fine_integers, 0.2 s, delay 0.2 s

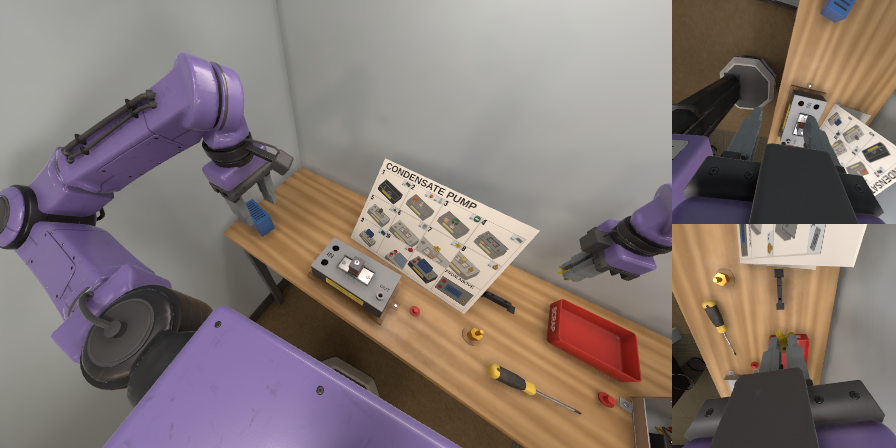R 539 -333 237, 1 0 -100, 100 3 1, 12. L 310 306 352, 1 -2 -100, 100 -8 1, 56. Base. Camera 116 34 689, 54 27 -80, 45 -89 0
53871,-33254,23701,21789,22486,58,1151,30957,30629,35154,22936,21166,-53,5640,0,0,0

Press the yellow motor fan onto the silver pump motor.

48962,-24118,23832,21847,22541,-45,0,30965,30633,35160,22933,21165,-37,5640,-7,4,1
